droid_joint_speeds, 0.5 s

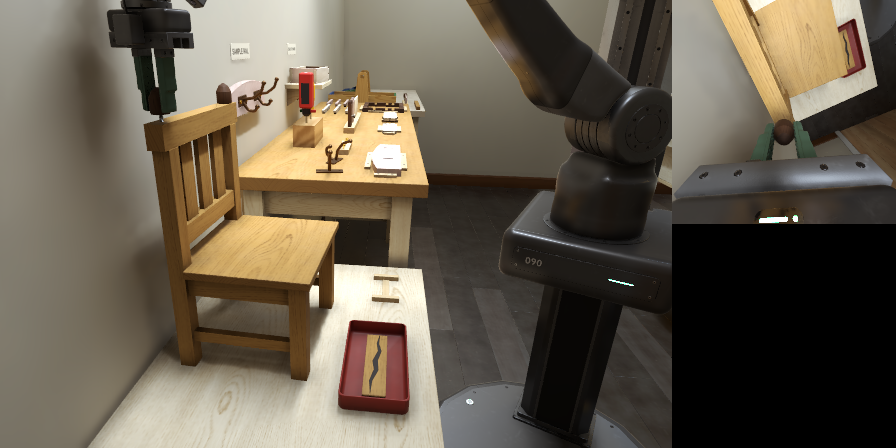R joints 45 60 22 0 97 -50, 520 -550 450, 0 0 -100, -10 100 0, 26. Torso joints 457. Base. Camera 942 35 531, -78 -51 -37, -55 83 1

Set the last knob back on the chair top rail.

[0.00, 0.00, 0.03, 0.00, -0.03, -0.69, 0.91, 0.000, 0.000, 0.000, 0.000]
